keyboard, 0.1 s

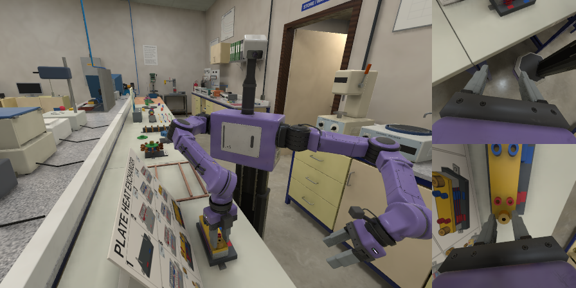R 21 491 488, 0 100 0, 86 0 51, 34. L 343 473 432, -63 74 23, 35 1 94, 67. Base. Camera 1505, 1 33 94, 100 -2 0

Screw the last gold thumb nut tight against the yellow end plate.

R> q11 z5
